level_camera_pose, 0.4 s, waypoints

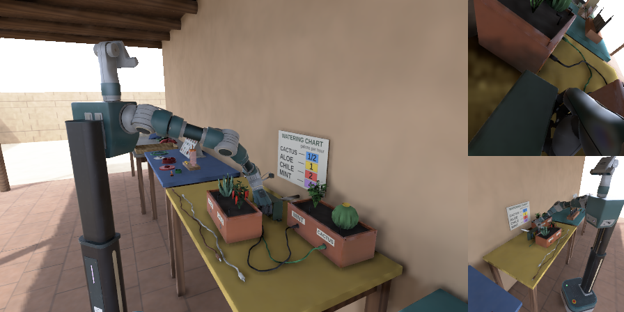R 161 599 1218, 6 99 13, 38 10 -92, 1, tips 16 35 105, 19 57 107, 7 45 63, -10 43 56, -22 41 51. Base. Camera 626, 0 23 97, 100 1 0
R540650554506599513538510408001t500500500i500500500m500500500r500500500l500500500 B500500500

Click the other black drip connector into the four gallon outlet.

R542649555498600510535510407000t504516491i503484491m500499501r500499501l501500501
